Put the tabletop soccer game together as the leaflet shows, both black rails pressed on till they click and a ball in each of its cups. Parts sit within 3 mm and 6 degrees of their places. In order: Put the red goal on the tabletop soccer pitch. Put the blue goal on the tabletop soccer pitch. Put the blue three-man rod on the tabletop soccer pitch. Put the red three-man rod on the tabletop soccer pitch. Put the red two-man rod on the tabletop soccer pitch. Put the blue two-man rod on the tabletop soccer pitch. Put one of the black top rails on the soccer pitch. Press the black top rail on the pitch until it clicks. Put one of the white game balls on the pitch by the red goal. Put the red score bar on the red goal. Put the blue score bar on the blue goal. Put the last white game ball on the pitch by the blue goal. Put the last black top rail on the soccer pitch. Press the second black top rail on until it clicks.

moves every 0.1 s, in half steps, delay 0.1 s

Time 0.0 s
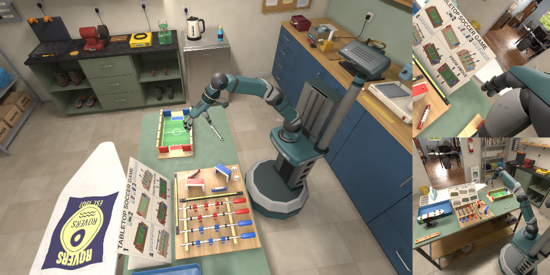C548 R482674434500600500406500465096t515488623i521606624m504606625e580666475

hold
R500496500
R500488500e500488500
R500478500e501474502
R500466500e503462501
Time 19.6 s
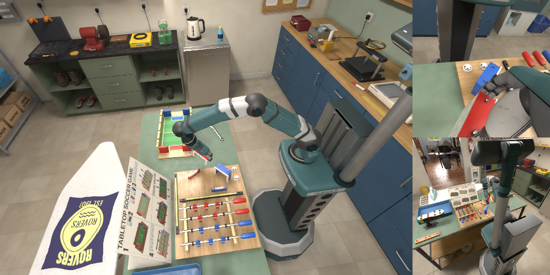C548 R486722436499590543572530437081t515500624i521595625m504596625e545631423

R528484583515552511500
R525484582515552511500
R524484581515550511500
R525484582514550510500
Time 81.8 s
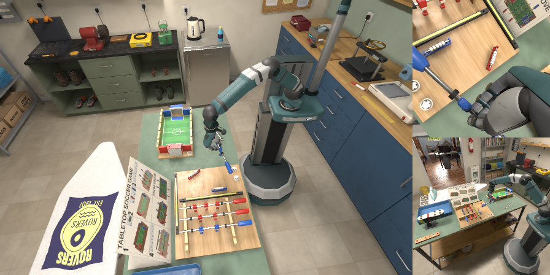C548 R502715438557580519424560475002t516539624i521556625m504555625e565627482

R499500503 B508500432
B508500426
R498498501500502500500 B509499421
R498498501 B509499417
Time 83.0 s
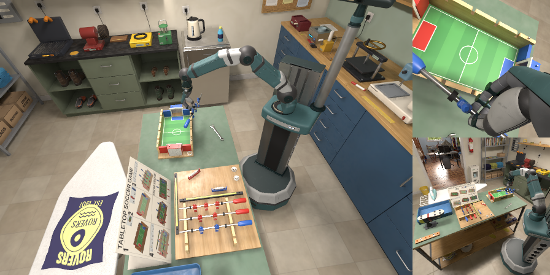C548 R469714523556580478426560529002t515539624i521556625m504556626e545628518

B507500436
R502498499 B506500443
B505500450
B504500460
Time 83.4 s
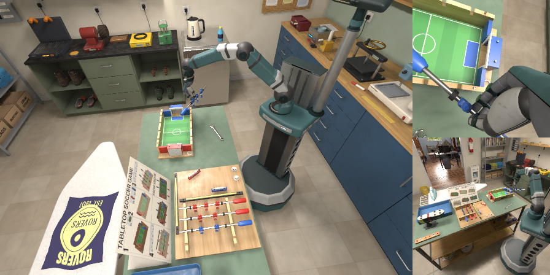C548 R470714547551580468432560542002t515539624i520556625m504556626e545627528

B504500469
R499500498 B503500479
B501500489
R499500496500498500500
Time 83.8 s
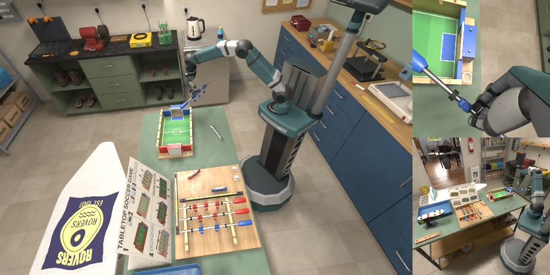C548 R472715558548580464436560547002t515539624i520556625m504556626e545627532

hold
hold
hold
hold
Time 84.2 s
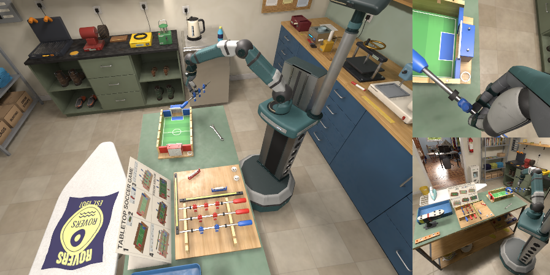C548 R472715558549580465435560547002t515539624i520556625m504556626e545627532

R498500497500502500500
R484502477500508500500
R468506454501518502500
R455510434502526503500
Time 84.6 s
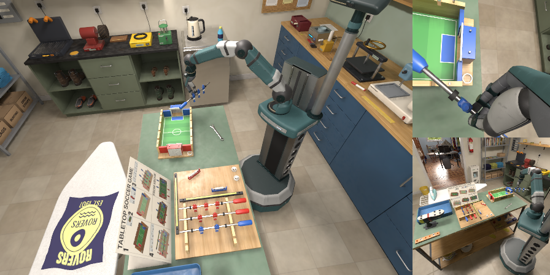C548 R469715553546580462438560551002t515539624i520556625m504556626e543628530

R449512421501530504500
R445514416499534503500
R442512416499534503500
R442512419499534503500
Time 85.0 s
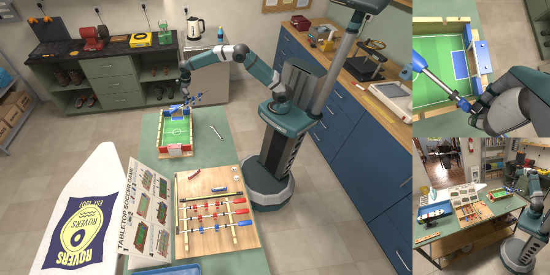C548 R457718537535581453450559564002t515539624i520556625m504556626e538631524

R444512417499534506500
R445512416499534506500
R444512415498534504500t502517494i500488495
R444514417498534504500
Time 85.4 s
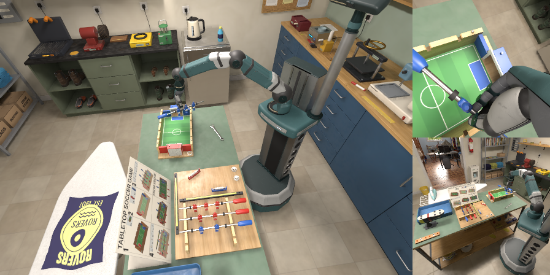C548 R445720519521581446465558573002t515539624i521556625m504556626e532637516

R444514417498536504500
R445514416498536504500
R449518421498532504500
R458534439498526504500
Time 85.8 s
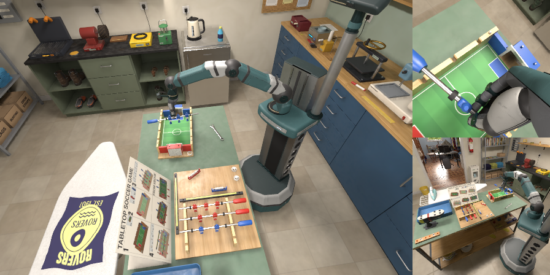C548 R433724502505581441482559579002t515538624i521556625m504556626e526646509

R473548460498518504500
R486548480
R494538492
R499522498500502500500
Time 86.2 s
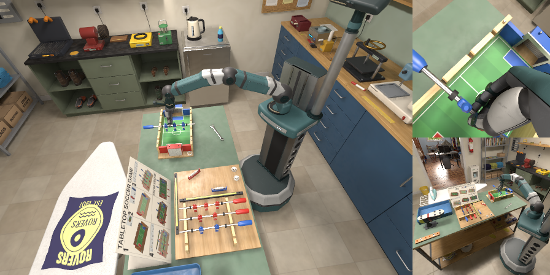C548 R429733497499580440488559579002t515538624i521556625m504556626e523653506

hold
hold
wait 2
R500506500
R500510500501502497500
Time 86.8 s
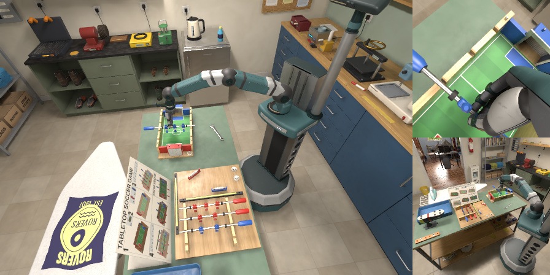C548 R429734497499580440489560580002t515538624i521556625m504556626e523654506

R501516502499502496500
R499516503499504496500
R499518503499502496500
R498516501
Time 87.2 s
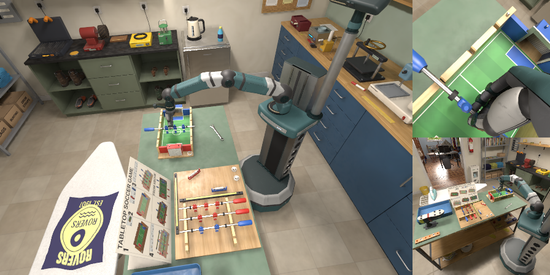C548 R429738497500580440492560580002t515538624i521556625m504556626e521658506

R500516500
R500514500
R500514500
R500514500
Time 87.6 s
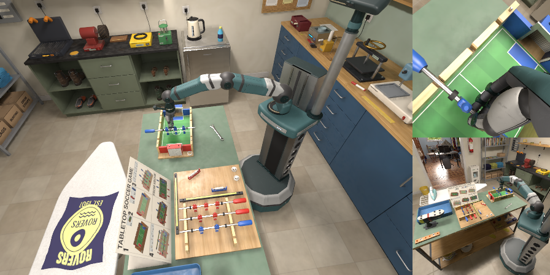C548 R429740497501580440492560580002t515538624i521556625m504556626e521660506

R500514500
R500510500
hold
R500502500
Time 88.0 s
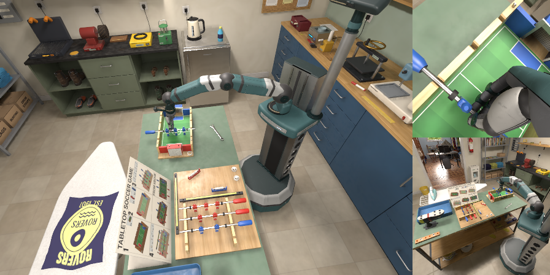C548 R429743497501580440492560580002t515538624i521556625m504556625e520661506

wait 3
Rt501513495i499492497m500495498
Rt500505498i500497499m500498499
Rt500499500i500501500m500501500
Rt500497500i500503500m500503500
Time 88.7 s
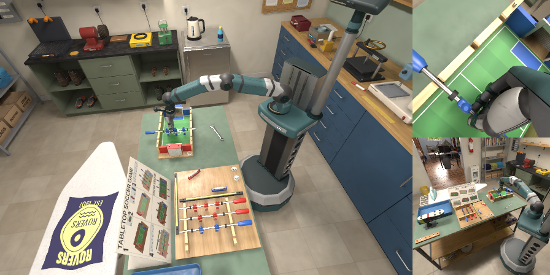C548 R429743497501580440492560580004t515537624i521556625m504556626e520661506

Rt500496500i500505500m500505500
Rt500494500i500508500m500507500
hold
Rt500497500i500502501m500503500
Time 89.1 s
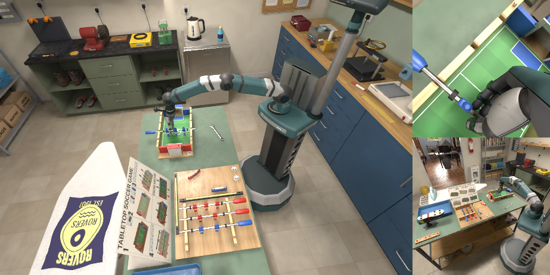C548 R429743497501580440492560580017t515531624i521564625m504563625e520661506

hold
hold
R500486500
R500470500
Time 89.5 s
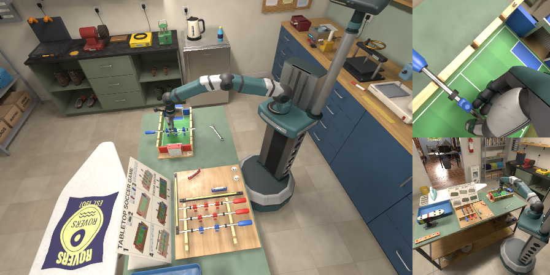C548 R429741497501580440492560580018t515530624i521563626m504564625e521661506

R502456499
R502448499
R500442500
R503440493
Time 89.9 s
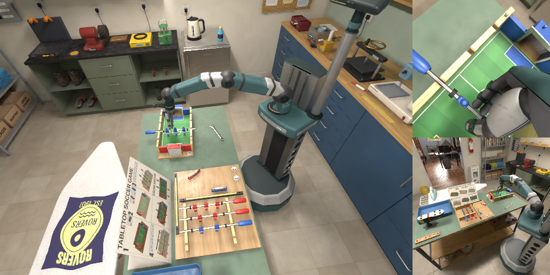C548 R429732497500580440492560580018t515530624i521563626m504564625e522656506

R518454463
R536472429
R548490407499500498500
R549498401
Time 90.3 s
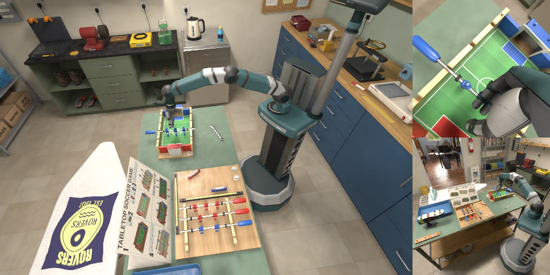C548 R435726485500580440492560580018t515530624i521563626m504564625e527646501

R549502401
R550502400
R551502397501500497500
R551502397501498497500
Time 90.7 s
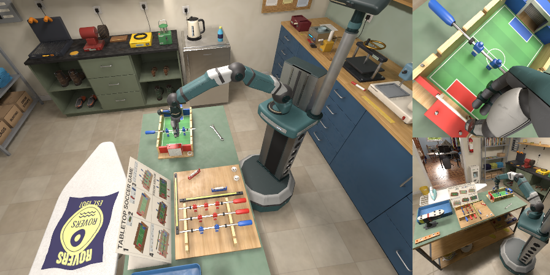C548 R445726464501579439493561579018t515530624i521563626m504564625e533638491

R549504398
R549502398
R550502400499498498500
R550502400
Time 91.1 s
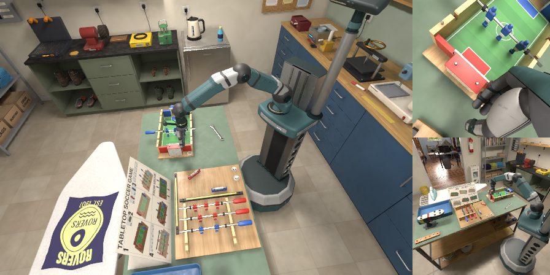C548 R457727441503579439492561579018t515530624i521563626m504564625e537635482

R549502398501496497500
R551504397
R551504397
R550502400500498500500
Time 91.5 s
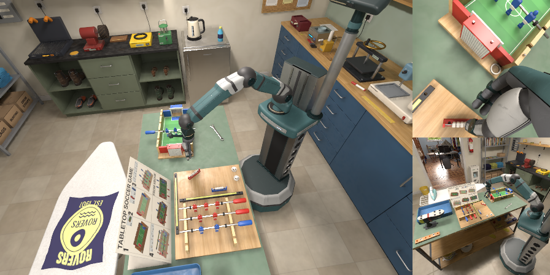C548 R466728423504579439492561579018t515530624i521563626m504564625e542636472

R550502400500496500500
R550502400
R549504398502498499500
R549502398
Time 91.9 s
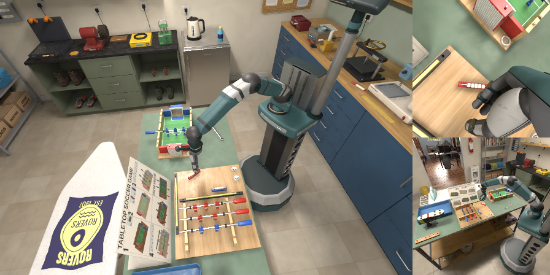C548 R476728402506580440491561579018t515530624i521563626m504564625e546639462

R550502400
R550502400500498500500
R550504400
R549504401
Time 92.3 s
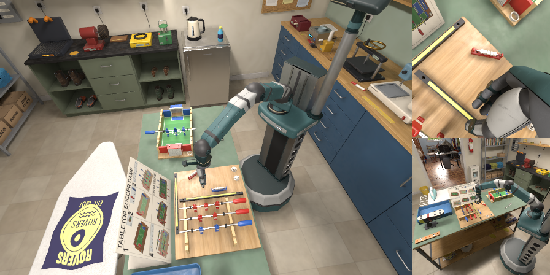C548 R487729381507580440490560579018t515530624i521563626m504564625e549647452

R544502412500500500500
R535502427
R521500456
R509500484500500500500
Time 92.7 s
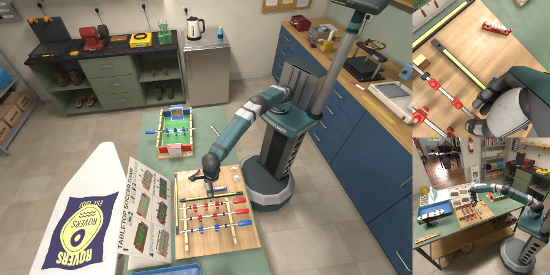C548 R494729366507580440491560579018t515530624i521563626m504564625e552657444

hold
hold
hold
hold
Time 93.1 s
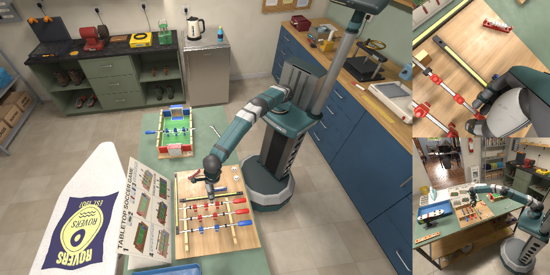C548 R494729366507580440491560579018t515530624i521563626m504564625e552657444

R497500499
hold
hold
hold
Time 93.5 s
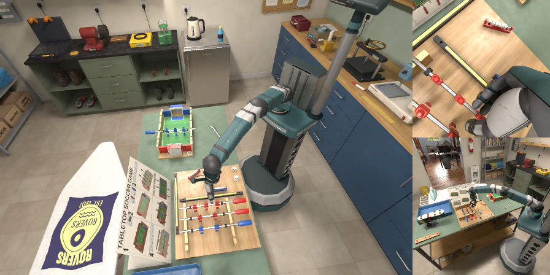C548 R494729366507580440491560579018t515530624i521563626m504564625e552657444

R499516503t500499500i500501500m500501500
R498534501
R498548501
R498548501t500499500
R499542503
